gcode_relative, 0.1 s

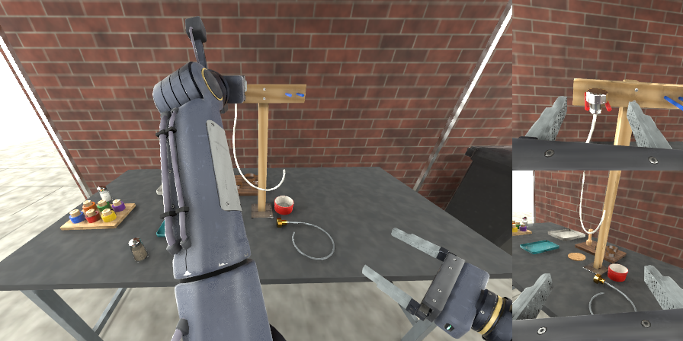R 254 -313 238, 90 44 -7, 44 -86 25, 110. L 542 -13 544, 97 -23 5, -23 -97 0, 72. Camera 61 -15 553, 88 -13 -46, -15 -99 0

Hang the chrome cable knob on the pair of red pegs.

T2 G91 G1 X-14.0 Y2.6 Z0.4 A0.0 B0.0 C0.0 S74.6
